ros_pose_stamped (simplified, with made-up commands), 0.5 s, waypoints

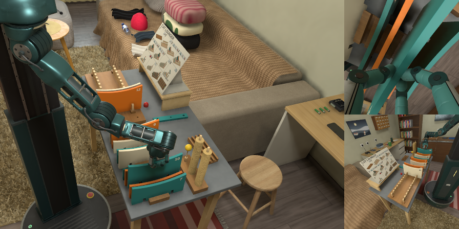R 358 342 938, 0 0 -100, 96 -27 0, 5, tips 0 -19 153, 6 4 148, -6 3 151. Base. Camera 1008 -231 2014, -54 52 -66, 61 78 11
pose: {position: {x: 0.3578, y: 0.3422, z: 0.9384}, orientation: {x: -0.796, y: -0.606, z: -0.001, w: 0.001}}
gripper: {position: 0.0053}
thumb: {thumb_x: 0.0000, thumb_y: -0.0191, thumb_z: 0.1530}
index: {index_x: 0.0063, index_y: 0.0037, index_z: 0.1480}
middle: {middle_x: -0.0055, middle_y: 0.0032, middle_z: 0.1515}
base: {forward: 0.0000, left: 0.0000, turn_left: 0.000}

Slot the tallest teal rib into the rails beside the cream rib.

pose: {position: {x: 0.3684, y: 0.3720, z: 0.9884}, orientation: {x: -0.831, y: -0.556, z: 0.011, w: 0.009}}
gripper: {position: 0.0077}
thumb: {thumb_x: 0.0000, thumb_y: 0.0048, thumb_z: 0.1400}
index: {index_x: -0.0097, index_y: -0.0054, index_z: 0.1359}
middle: {middle_x: 0.0175, middle_y: -0.0108, middle_z: 0.1324}
base: {forward: 0.0001, left: 0.0000, turn_left: -0.001}
